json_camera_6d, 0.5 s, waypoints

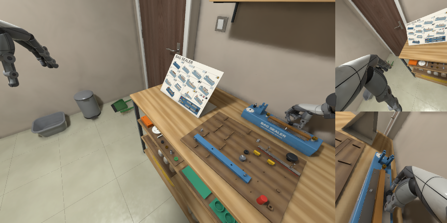R 650 60 689, -1 74 67, -25 -65 72, 7, tips 17 33 123, 19 65 124, 7 47 80, -11 43 71. L -374 -113 372, 0 76 64, -6 64 -76, 104, tips 9 10 133, 25 -112 135, 6 -113 135, -11 -113 131. Base. Camera 568, 0 -76 -65
{"right": {"position": [0.650, 0.060, 0.689], "rotation": [-0.967, 0.165, -0.194, -0.254, -0.647, 0.719], "gripper": 0.007, "thumb": [0.017, 0.033, 0.123], "index": [0.019, 0.065, 0.124], "middle": [0.007, 0.047, 0.080], "ring": [-0.011, 0.043, 0.071]}, "left": {"position": [-0.374, -0.113, 0.372], "rotation": [0.998, 0.038, -0.045, -0.059, 0.644, -0.763], "gripper": 0.104, "thumb": [0.009, 0.010, 0.133], "index": [0.025, -0.112, 0.135], "middle": [0.006, -0.113, 0.135], "ring": [-0.011, -0.113, 0.131]}, "base": [0.000, 0.000, 0.000]}

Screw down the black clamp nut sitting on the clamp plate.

{"right": {"position": [0.651, 0.060, 0.690], "rotation": [-0.997, 0.052, -0.055, -0.076, -0.665, 0.743], "gripper": 0.000, "thumb": [0.018, 0.041, 0.121], "index": [0.020, 0.060, 0.122], "middle": [0.007, 0.047, 0.075], "ring": [-0.011, 0.044, 0.067]}, "left": {"position": [-0.374, -0.113, 0.372], "rotation": [0.998, 0.038, -0.046, -0.059, 0.644, -0.763], "gripper": 0.104, "thumb": [0.009, 0.010, 0.133], "index": [0.025, -0.112, 0.135], "middle": [0.006, -0.113, 0.135], "ring": [-0.011, -0.113, 0.131]}, "base": [0.000, 0.000, 0.000]}
